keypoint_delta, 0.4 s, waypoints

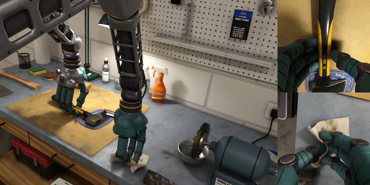R -2 725 874, -1 100 0, 37 1 93, 0, tips 0 -8 227, 37 0 229, 0 19 235, -37 2 229. L -300 718 1249, 0 100 0, 56 0 83, 28, tips 0 32 231, 37 -25 234, 0 -25 234, -37 -25 234. Camera 755, 3 44 90, 100 -6 0

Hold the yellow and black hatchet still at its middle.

R497455507t500517491i500499500m500480493r500499500 L500500500492499488509499513t500490497i500505498m500506498r500506498
